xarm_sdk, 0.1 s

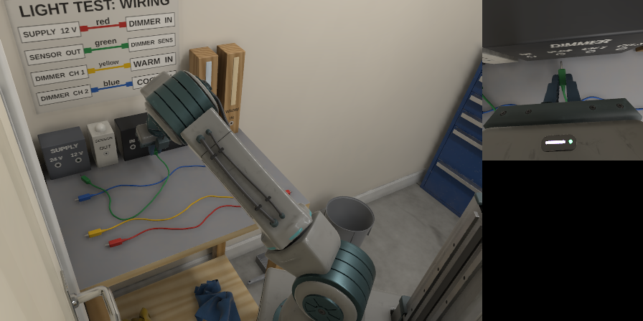R 555 -461 906, 27 -31 -91, -76 -65 0, 12. Base. Camera 183 407 1616, 10 -78 -62, -98 -19 8
arm.set_servo_cartesian([554.7, -461.4, 905.7, 180.0, -24.2, -49.4])
arm.set_gripper_position(92)
base.move(0.0, 0.0, 0.0)

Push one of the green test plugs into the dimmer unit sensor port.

arm.set_servo_cartesian([564.3, -471.4, 906.2, 180.0, -24.2, -49.4])
arm.set_gripper_position(0)
